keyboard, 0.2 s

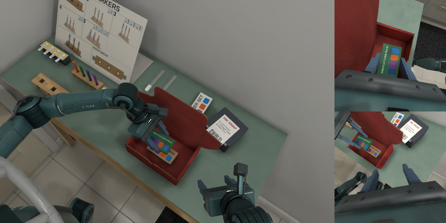R 170 668 144, -11 82 56, 98 1 18, 66. L 22 752 298, 49 83 -28, -51 1 -86, 53. Base. Camera 869, 5 88 47, 100 -6 0

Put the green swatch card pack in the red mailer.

L> d7 f5 s2 e3 x9
